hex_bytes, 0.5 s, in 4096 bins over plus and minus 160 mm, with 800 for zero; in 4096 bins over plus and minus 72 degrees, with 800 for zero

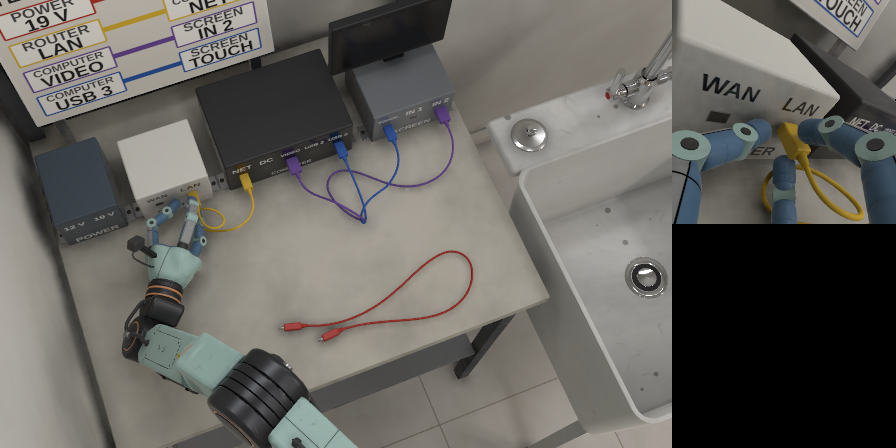R -241 1400 575, 15 10 98, 99 -5 -14, 24, tips 0 -19 146, 17 10 146, -18 10 146. Base. Camera 1454, 1 93 36, 100 -1 0

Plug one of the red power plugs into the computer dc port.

99483265F801683727D51800800800800800800800800800800800800
